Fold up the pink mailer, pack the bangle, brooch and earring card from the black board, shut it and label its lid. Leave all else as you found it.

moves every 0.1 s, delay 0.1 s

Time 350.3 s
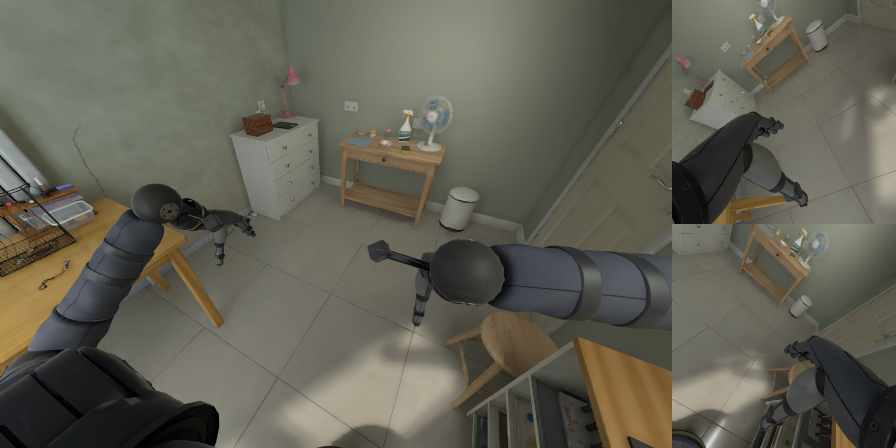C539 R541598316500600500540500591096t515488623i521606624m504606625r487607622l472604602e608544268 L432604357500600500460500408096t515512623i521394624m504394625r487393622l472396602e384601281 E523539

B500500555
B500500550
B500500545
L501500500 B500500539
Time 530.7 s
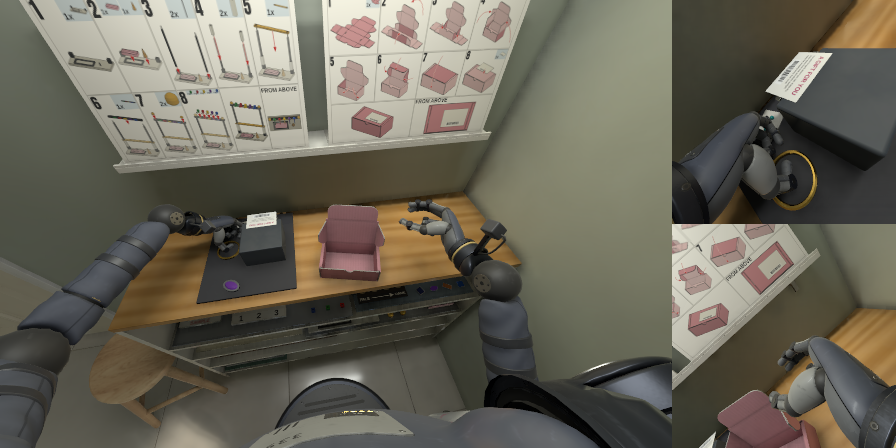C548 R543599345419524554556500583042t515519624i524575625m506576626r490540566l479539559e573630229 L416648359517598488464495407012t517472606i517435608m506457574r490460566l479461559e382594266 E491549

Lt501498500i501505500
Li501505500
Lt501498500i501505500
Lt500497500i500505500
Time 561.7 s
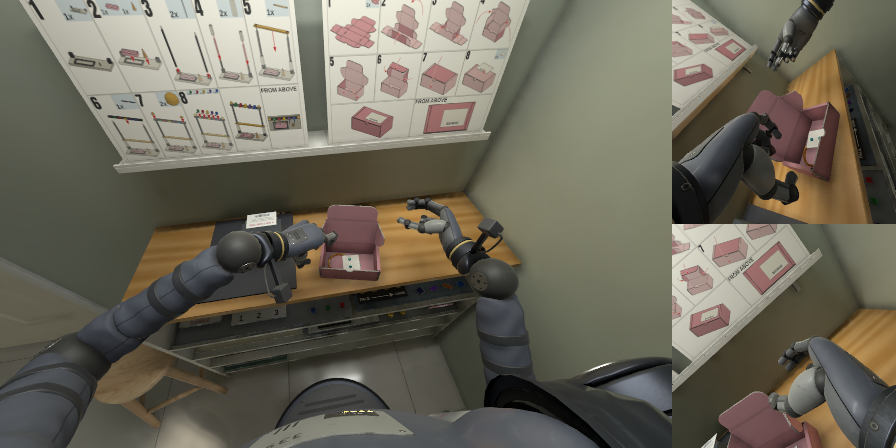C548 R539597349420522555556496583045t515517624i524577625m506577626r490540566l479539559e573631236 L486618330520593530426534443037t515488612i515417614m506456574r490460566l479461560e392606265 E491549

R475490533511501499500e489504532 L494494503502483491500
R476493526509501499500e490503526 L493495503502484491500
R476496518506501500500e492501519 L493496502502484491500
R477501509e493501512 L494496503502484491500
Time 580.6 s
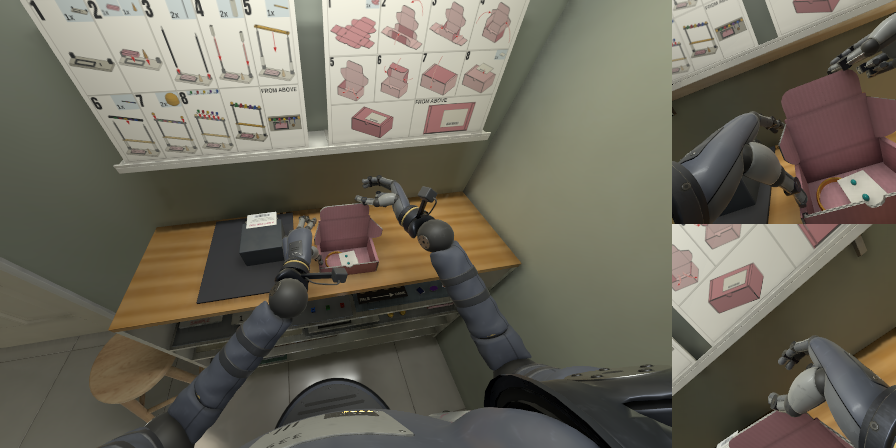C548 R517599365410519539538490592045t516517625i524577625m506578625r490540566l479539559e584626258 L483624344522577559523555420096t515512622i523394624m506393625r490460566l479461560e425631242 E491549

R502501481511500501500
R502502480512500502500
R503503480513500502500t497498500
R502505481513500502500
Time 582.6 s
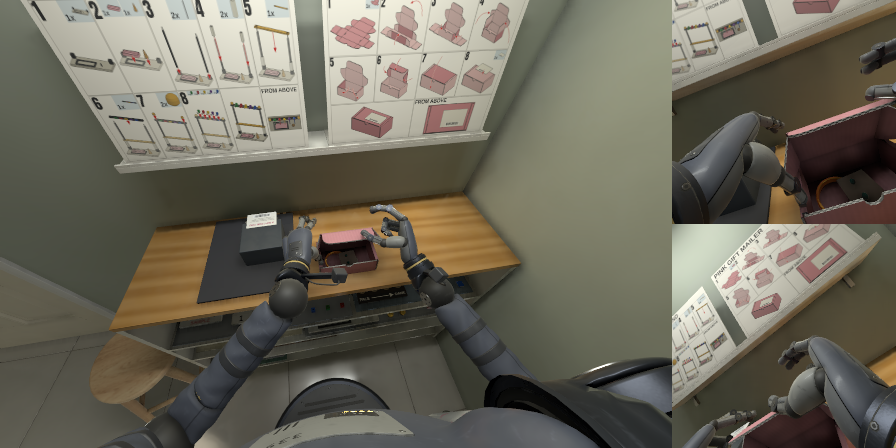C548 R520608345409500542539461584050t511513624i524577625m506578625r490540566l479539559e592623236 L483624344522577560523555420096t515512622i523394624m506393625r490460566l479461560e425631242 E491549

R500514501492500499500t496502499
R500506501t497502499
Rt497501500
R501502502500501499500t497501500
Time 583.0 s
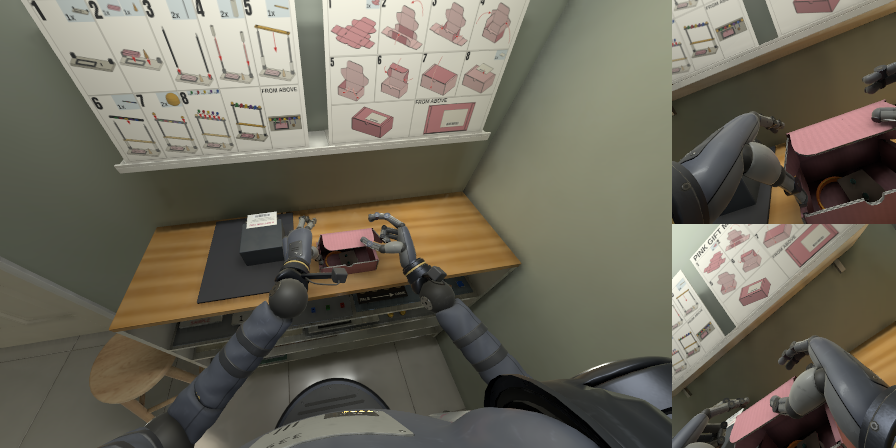C548 R520612345409504542538469587048t512515624i524577625m506578625r490540566l479539559e592623235 L483624344522577559523555420096t516512622i523394624m506393625r490460566l479461560e425631242 E491549

Rt498501500 Lt498505498
R500502501t498502500
hold
Rt498501500
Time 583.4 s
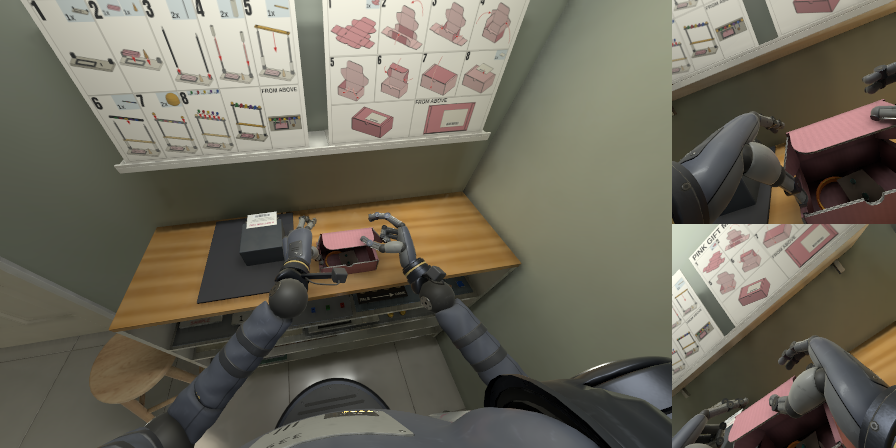C548 R520612345410505542539469587046t514516624i524577625m506578625r490540566l479539559e591624234 L483624344522577559523555420096t516512622i523394624m506393625r490460566l479461560e425631242 E491549

hold
hold
R503503503499499499500
R506505504498498499500
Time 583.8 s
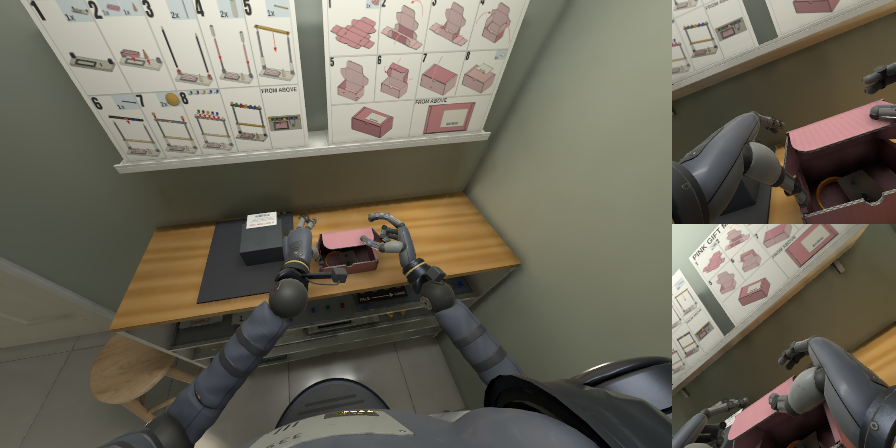C548 R520612345409505542539469587046t515517625i524577625m506578625r490540566l479539559e592623235 L483624344522577559523555420096t516512622i523394624m506393625r490460566l479461560e425631242 E491549

R507505504497499499500 Lt497505498
R506506504496500499500
R504508504493500499500 Lt497504498
R503509505490500498500
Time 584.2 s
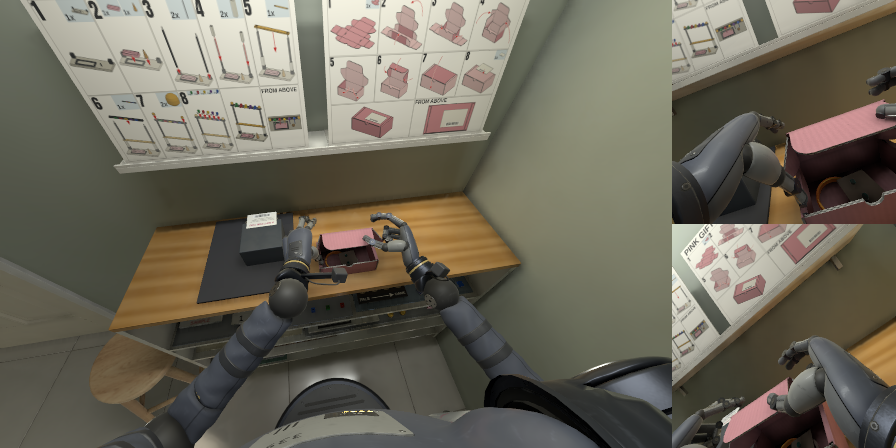C548 R522614346409509540537476590047t517515625i524577625m506578625r490540566l479539559e594622236 L483624344522577559523555420096t515512622i523394624m506393625r490460566l479461560e425631242 E491549

R502509505489500497500t494502499
R501508505489500497500t493503499
R500507505490500498500
R500507505489500498500t492503499
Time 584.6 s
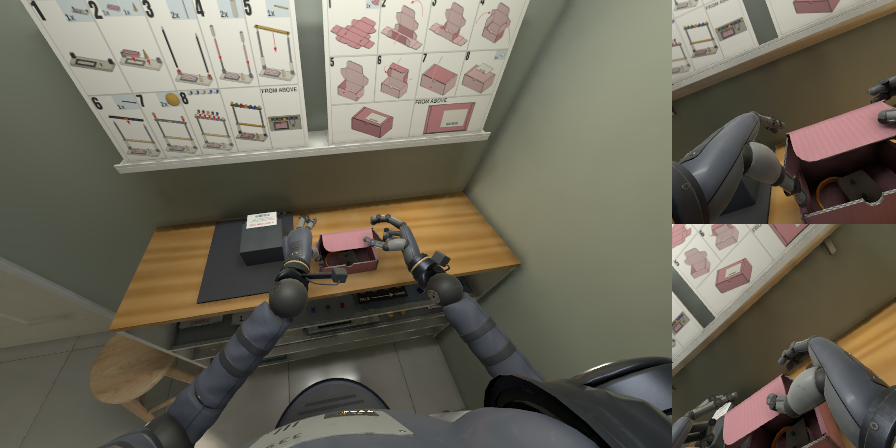C548 R522617347409517538537488592048t517515625i524577625m506578625r490540566l479539559e593623237 L483624344522577560523555420096t515512622i523394624m506393625r490460566l479461560e425631242 E491549

R498509504487500497500t492504499
R495511504486500497500
R493512504487500497500 Lt498505498
R492512504489500497500r499500501e493504510
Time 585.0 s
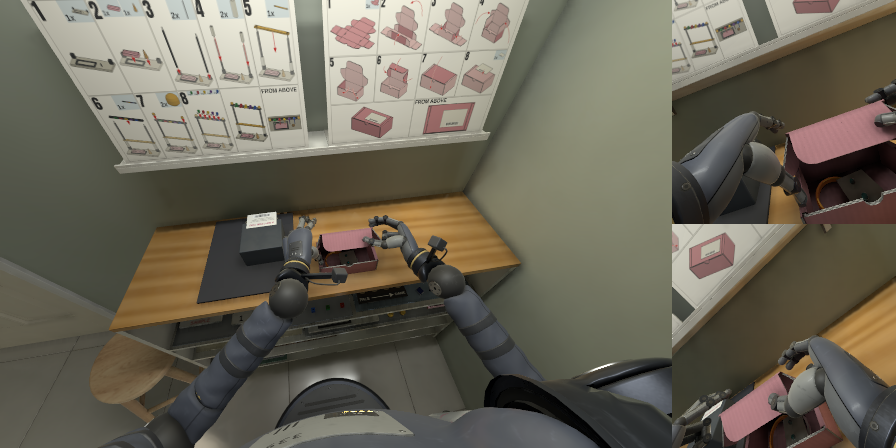C548 R521619349410527534537506593045t514517624i524577625m506578625r491540564l479539559e590625240 L483625344522577560523555420096t514511622i523394624m506393625r490460566l479461560e425631242 E491549

R490510505489500498500r499500502
R488508505488500498500r499500503
R487505506489500499500r499500504
R489502506491500499500t498501500r500500503 Lt500505498
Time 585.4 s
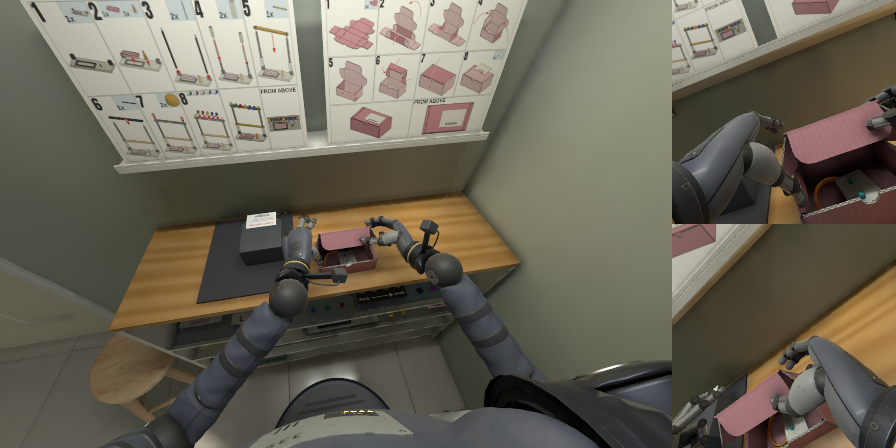C548 R518621349411535529537518591045t512518624i524577625m506578625r490540565l479539559e587626246 L483624344522577560523555420096t514512622i523394624m506393625r490460566l479461560e424631242 E491549

R494501504494500499500t499500500m500499500r500500502
Rt501500500m500498500
hold
Rt502500501m500497500
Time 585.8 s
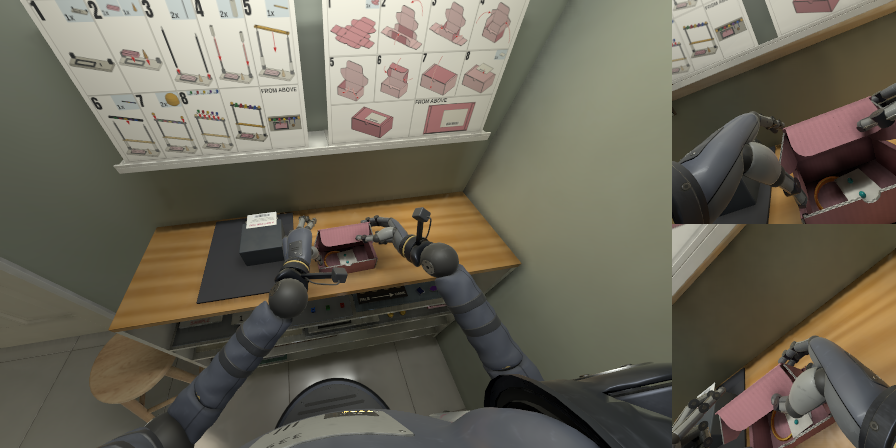C548 R516621350411537526537524590046t511517624i524577625m506579626r490540567l479539559e586626249 L483624344522577559523555420096t514512622i523394624m506393625r490460566l479461560e425631242 E491549

Rt502500501 Lt500504498
Rr500500507
Rr500502509
Rr500503510
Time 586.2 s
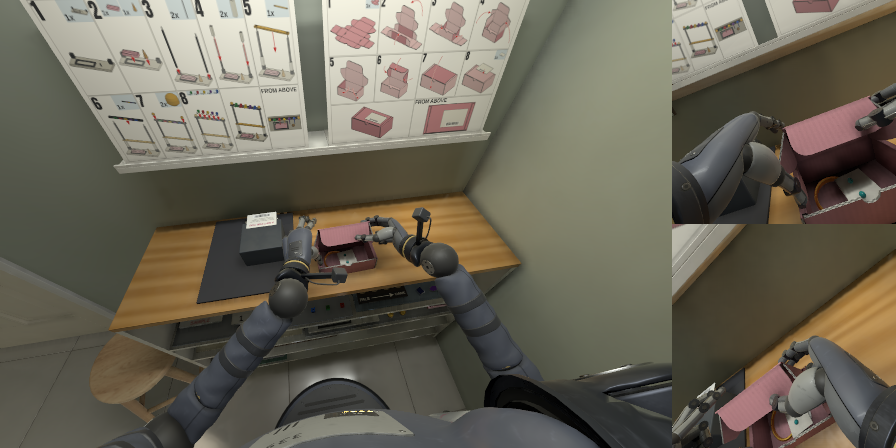C548 R517621350411537526537524590047t513516625i524577625m507579626r490540571l479539559e586626249 L483625344522577559523555420096t515512621i523394624m506393625r490460566l479461560e425631242 E491549

Rr499504510
Rr499501507
Rt499502500r500497503
Rm500496499r500493499
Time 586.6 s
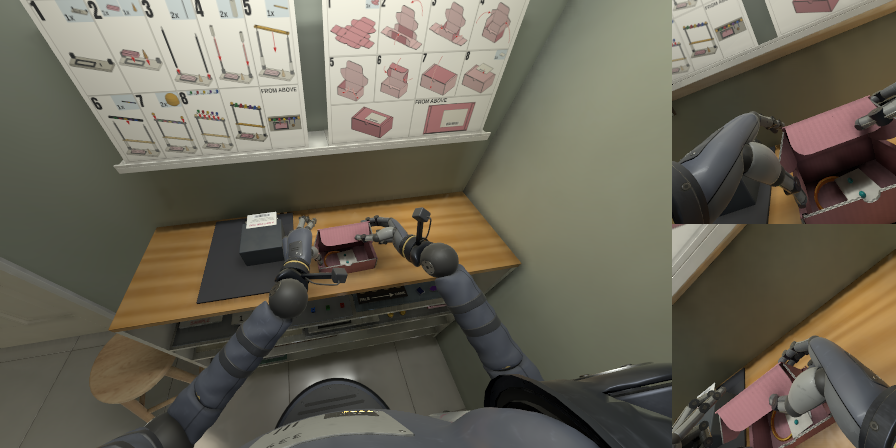C548 R517621350411537526537524590047t513516625i524577625m507579626r489543582l479539559e586626249 L483625344522577559523555420096t515512621i523394624m506393625r490460566l479461560e425631242 E491549

hold
Lt500505499
hold
L500505500
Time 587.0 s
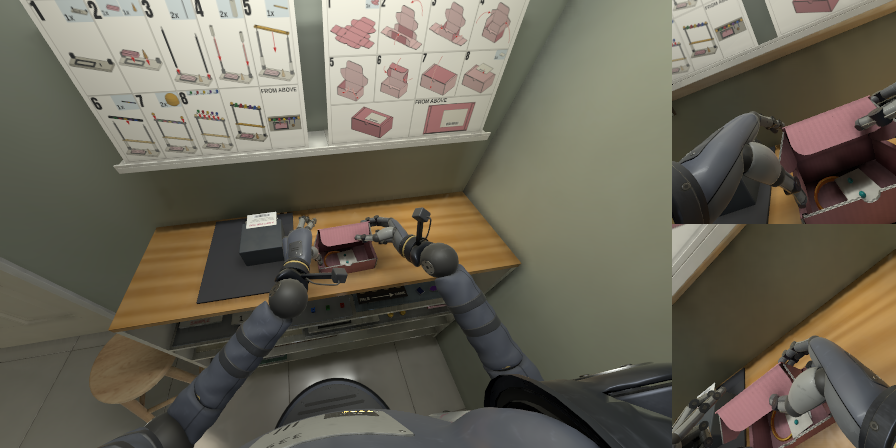C548 R517621350411537526537524590047t513516625i524577625m507579626r489537580l479539559e586626249 L483625344522577559523555420096t515512622i523394624m506393625r490460566l479461560e425631242 E491549

hold
hold
R497502501501499500500 Lt501504498
R495502501502498501500 Lt501503498
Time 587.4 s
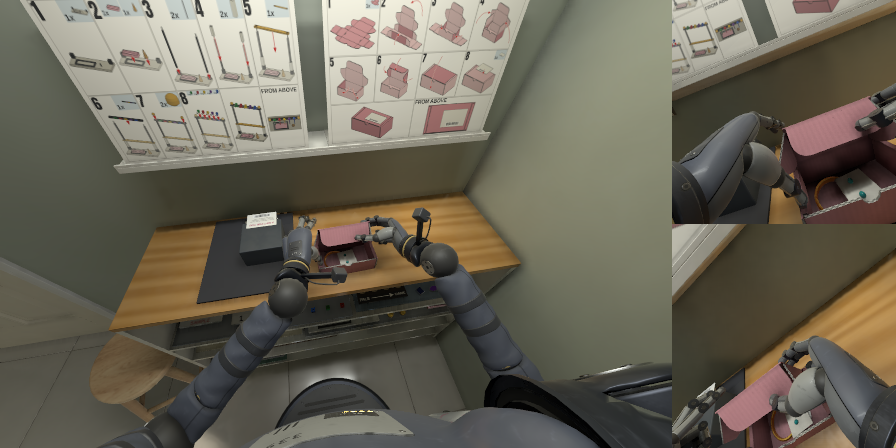C548 R516621350411537526536523590047t513516625i524577625m507578625r489537580l479539559e587626249 L483624344522577559522555420096t515513622i523394624m506393625r490460566l479461560e425631242 E491549

R494502502502497501500
R495502501502497500500 L500505500501499500500
R496502501 L498501498501493500500t501504499e507502498
L496497496501486500500e513502501
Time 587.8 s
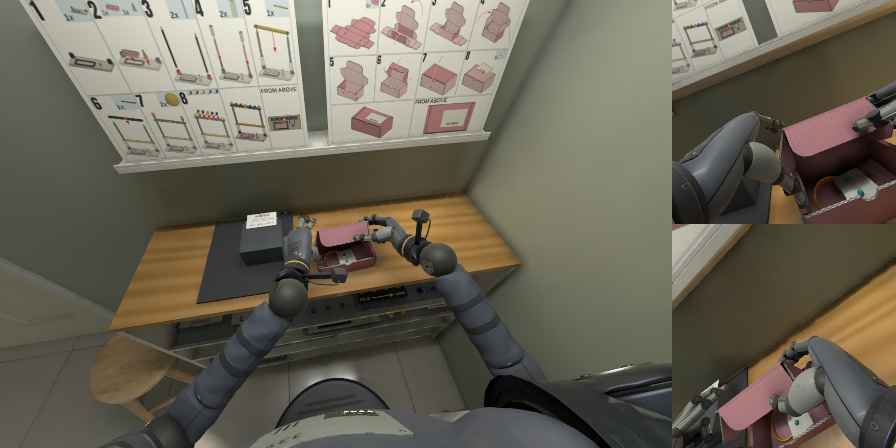C548 R515621351410536524533521592046t513516625i524577625m507578625r489536580l479539559e588626250 L483624343520577560526555421096t515513621i523394624m506393625r490460566l479461560e426631242 E491549

L495494495501483500500e520503502
L495492494501485500500t500499501e518502502
L496498490500494497500t499497502e501501495
L498505485501504494500t499496502e483499485
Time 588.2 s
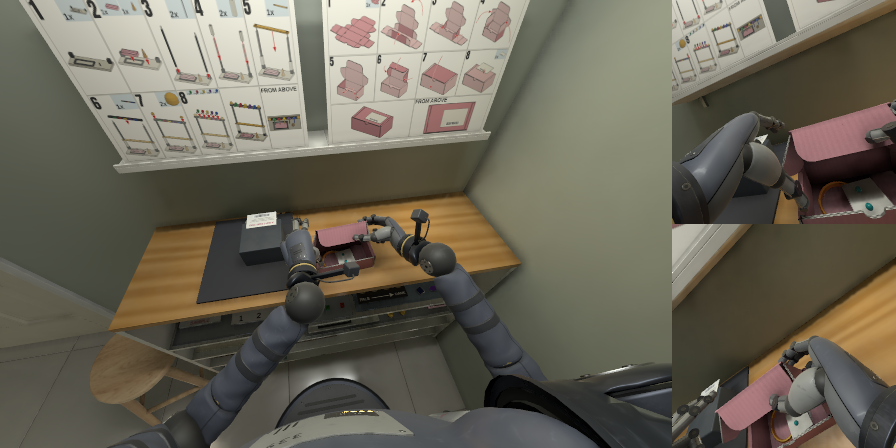C548 R515621351410535524533521592047t513516625i524577625m507578625r489536580l479539559e587626250 L480622340510577563541555427096t516515622i523394624m506393625r490460566l479461560e430632241 E491549

L499511482501510492500e472498479
L501512481501513491500
L501512481501514491500
L502512481501514491500
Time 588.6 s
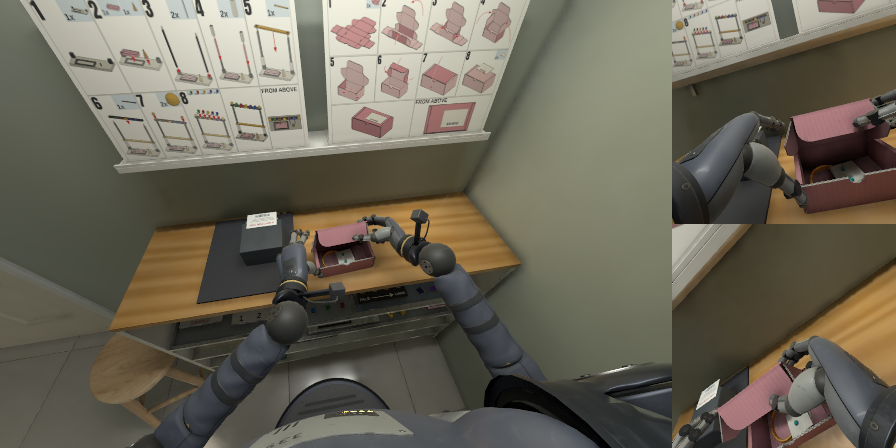C548 R515621351410536524533521592047t513516625i524577625m507577625r489536580l479539559e588626250 L482628331533573560533551420096t515512623i523394624m506393625r490460566l479461560e417631232 E491549

L505510485501510493500
L509507490501506496500
L514505494500503498500
R500501500 L515503497
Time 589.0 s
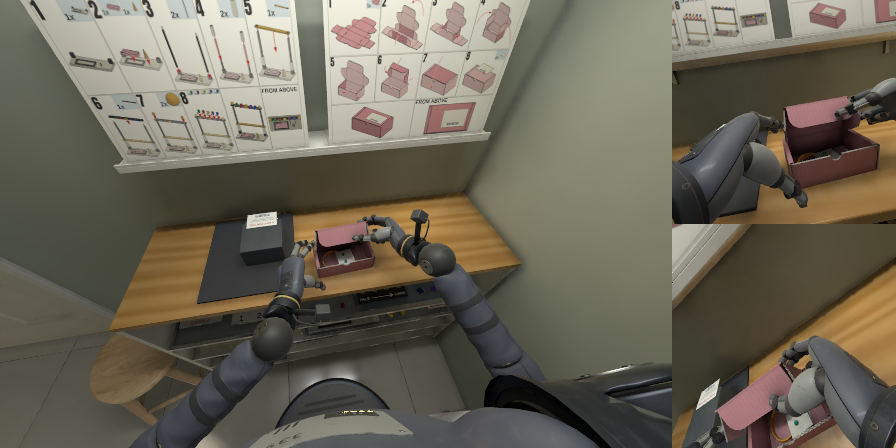C548 R515621351410536524533521592047t513515625i524577625m507577625r489536580l479539559e588626250 L487630327542570558529550418096t515512623i523393624m506393625r490460566l479461560e414629227 E491549

L510501499i501501500
hold
Li503503501
L501500500i504504502
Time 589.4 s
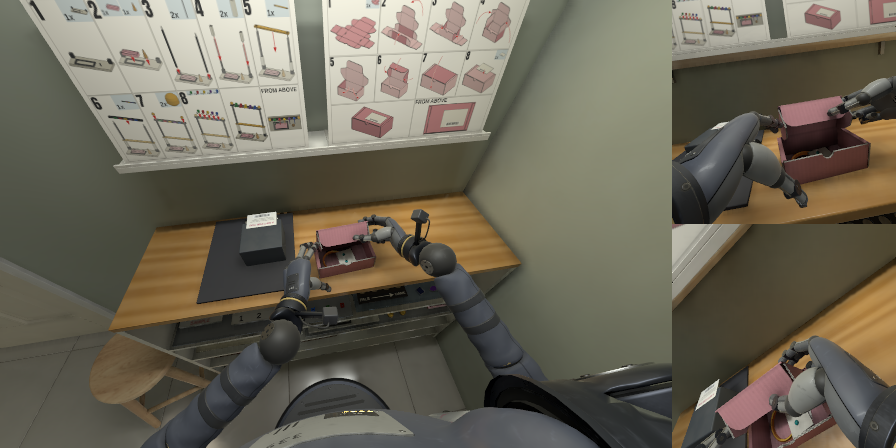C548 R515621351410536524533521592047t513516625i524577625m507577625r489536580l479539559e588626250 L488630327542570558530550419096t515512623i521392623m506393625r490460566l479461560e416630227 E491549

hold
Li505505502
Li505505502
R498502498503499501500 L501502499
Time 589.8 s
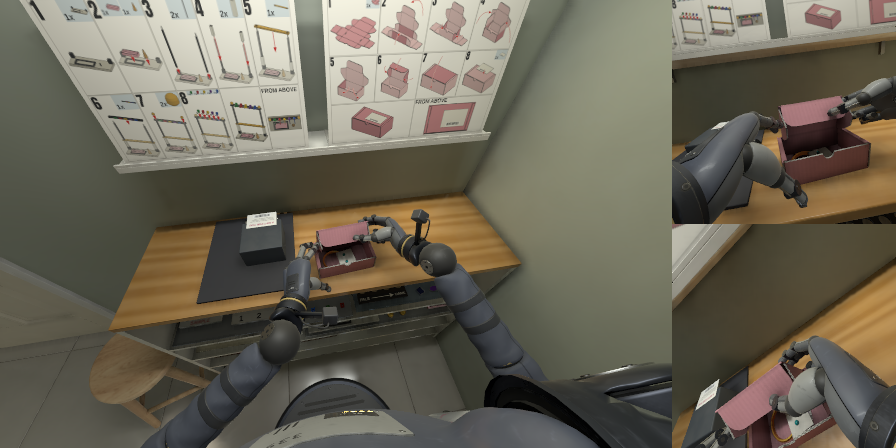C548 R515621351410536524533521592047t513516625i524577625m507578625r489536580l479539559e588626250 L488630327542570558530550419096t515512623i522393624m506393625r490460566l479461560e416630227 E491549

R499504497506499502500 L501504497500500501500
R499505496507499502500 L501505497i505505502
R499504497507499502500 L501506497500499501500e500500498
R499505496508499502500 L501507497
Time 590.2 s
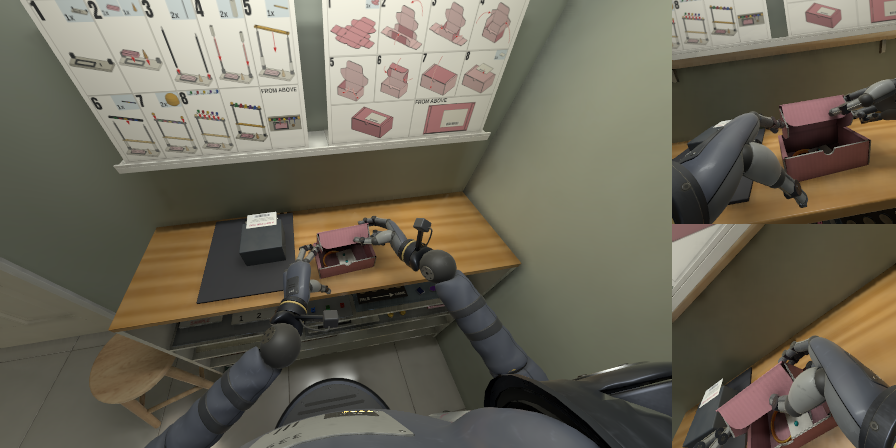C548 R515622349408530525530511595046t513516625i524577625m507577625r489536580l479539559e590625246 L487632325540570559531550419096t515512623i526394624m506393625r490460566l479461560e416630225 E491549

R500506495509500502500 L502507497
R500507495510500502500 L502507497i501504501
R500506495510500502500 L502507498
R500505496507500500500 L502506498i500504501
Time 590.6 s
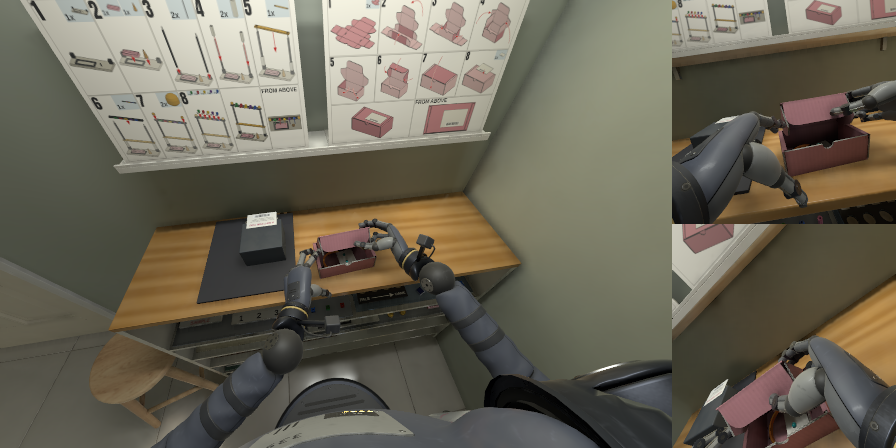C548 R516624347407524529529499596046t514517625i524577625m507578625r489536580l479539559e593623242 L488635324540570559531550420096t515512623i525395624m506393625r490460566l479461560e417630223 E491549

R499504498504500498500 L501504499498501500500
R499503499 L499500501492499501500i500503501
L497496502485498502500
L497494502482497502500i499500500
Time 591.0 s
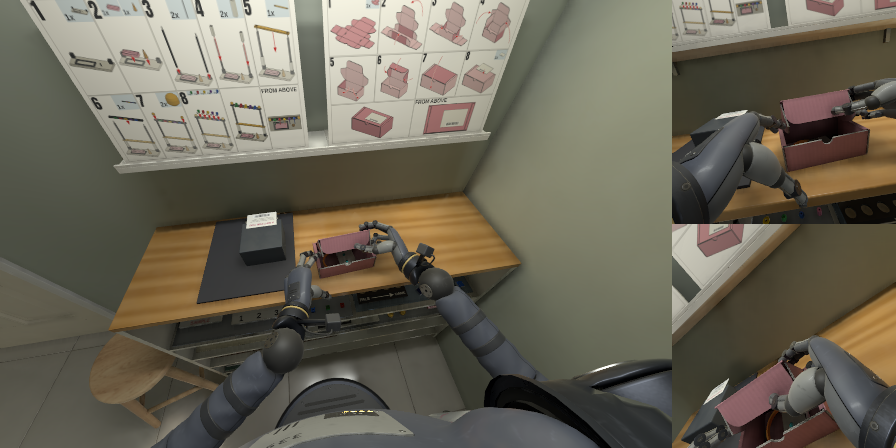C548 R516624347408525529529496596046t514517625i524577625m507578625r489536580l479539559e593623241 L487635323539576552533541415096t515512623i525398625m506393625r490460566l479461560e418631226 E491549

L497495502482497502500
L498502503488499501500i499498499e506501518
L498509503495500501500
R499502500 L498514503498500501500i499498499
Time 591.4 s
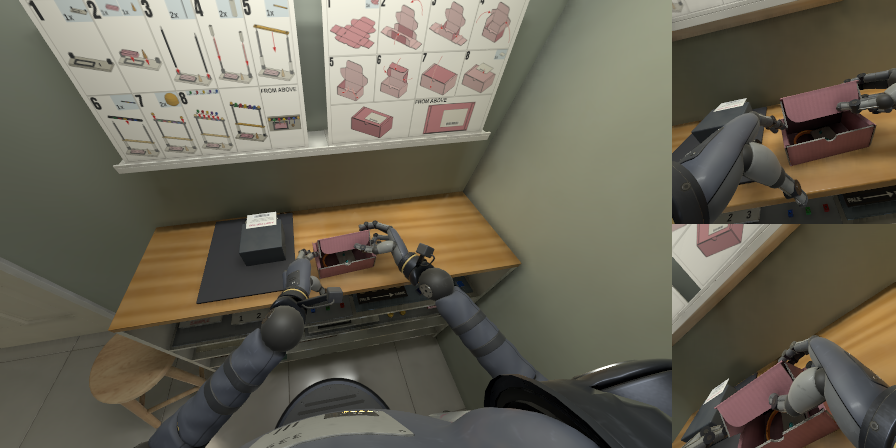C548 R516624347408525529529496596046t514517625i524577625m507578625r489536580l479539559e593623241 L486637324536585538534526410096t515512623i524396624m506393625r490460566l479461560e420631233 E491549

L500513503i500498500
L500509502
Li499500500
Li498502501
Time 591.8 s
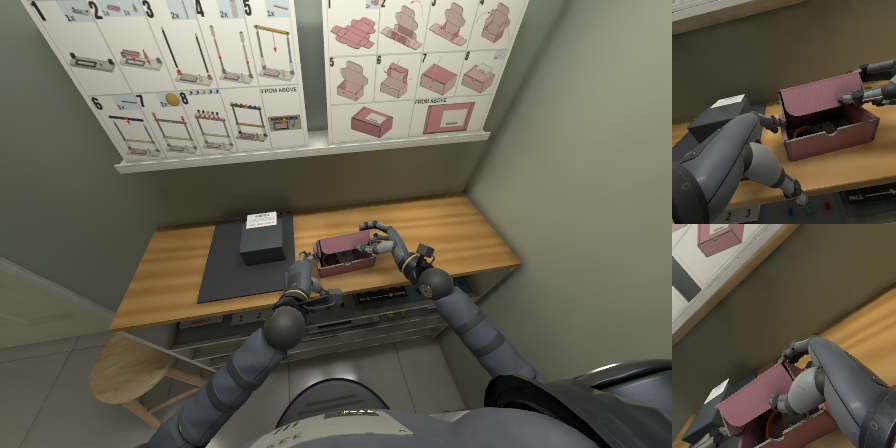C548 R516624347408525529529496595046t514517625i524577625m507578625r489536580l479539559e593623241 L486638325536585539534527410096t515512623i526392624m506393625r490460566l479461560e420631232 E491549

Li497503501
R499502501500501499500
R499503500501500497500
R499505500502500495500 Li497503501
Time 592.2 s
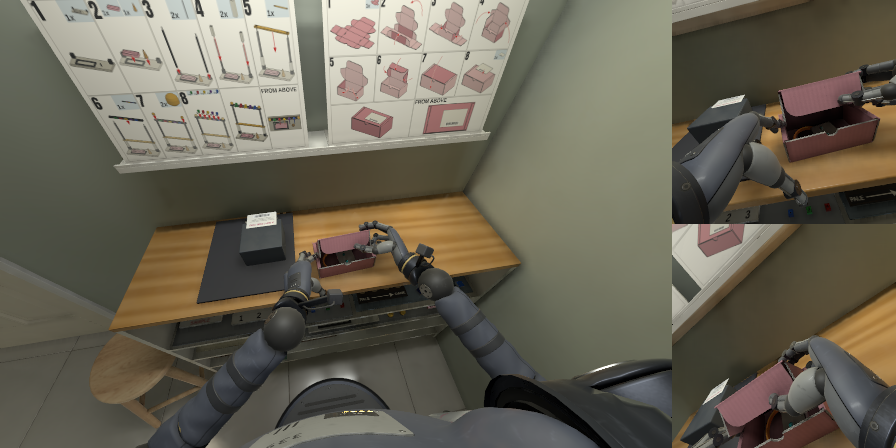C548 R516624347408527530529494595046t514517625i524577625m507578625r489536580l479539559e592623241 L486638325536585539534528410096t515512623i525393624m506393625r490460566l479461560e420631232 E491549

R499505500502500494500
R499506500502500494500
R500506499502501493500 Li497503501
R500506499503502491500 Li496504501
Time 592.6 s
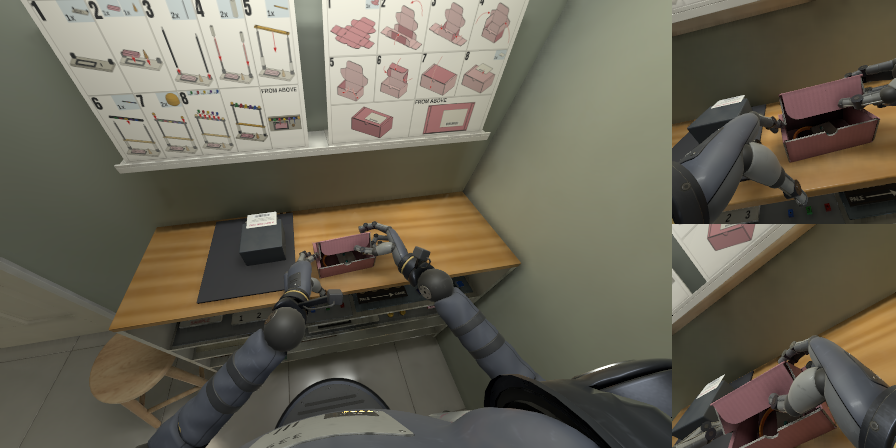C548 R516626346411533531529488595046t514516625i524577625m508578625r489536580l479539559e591624240 L486638325536585539534528410096t515512623i525393624m506393625r490460566l479461560e420631232 E491549

R500505499503502490500
R500506499503502490500r502502498
R501506499502499490500r502503498
R502505499500496489500r502504498
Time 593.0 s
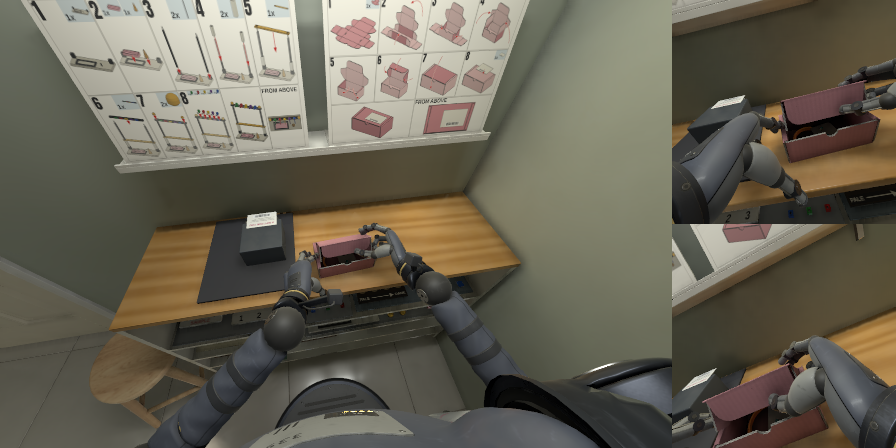C548 R516627345417545533526479594047t514516625i524577625m508578625r491539578l479539559e589625238 L486638325536585540534528410096t515512623i524394624m506393625r490460566l479461560e420631232 E491549

R502505500500495489500r500502500 Li496503501
R503505500500495490500r499499501
Rt499503500
R501503501499499497500
